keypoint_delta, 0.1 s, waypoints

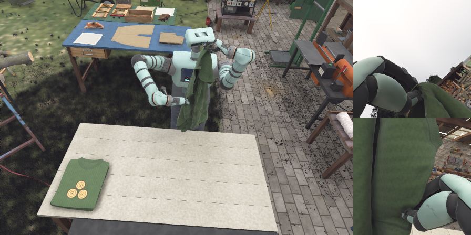R 99 917 988, 53 70 48, 85 -39 -36, 0, tips 14 38 102, 19 46 105, 5 43 104. L 180 583 1043, -80 53 28, 50 85 -17, 0, tips 16 -38 102, 19 -50 106, 5 -48 104. Base. Camera 1372, 3 73 68, 100 -4 0

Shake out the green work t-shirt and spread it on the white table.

R491497504513501485511499484t504532478i497473484m499489493 L502499501500501496499501496t503469479i497527485m500511494 B500500500
